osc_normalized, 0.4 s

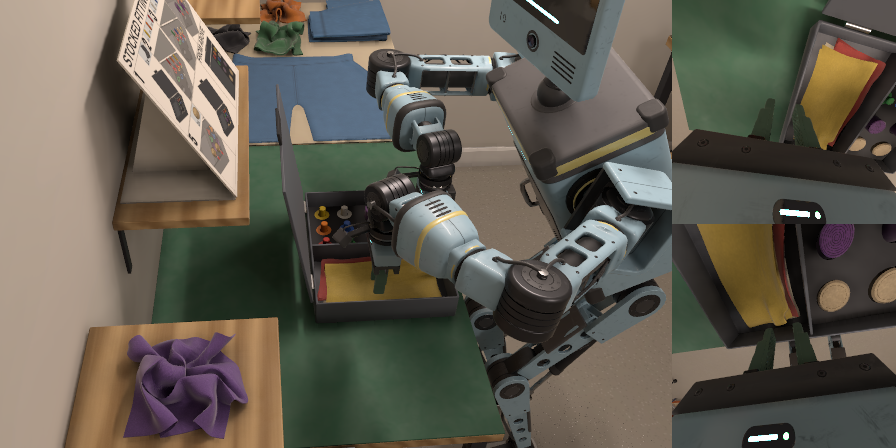R 353 52 116, 1 10 -99, -1 -99 -10, 26. L 491 218 149, 4 2 -100, -1 -100 -2, 26. Base. Camera 707 1115 1126, -10 -73 -67, -99 11 3

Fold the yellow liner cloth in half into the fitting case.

[0.000, 0.000, 0.000, 0.000, 0.000, 0.000, 0.53, -0.138, 0.416, 0.041, -0.020, 0.029, 0.000, 0.52, 0.000, 0.000, 0.000]
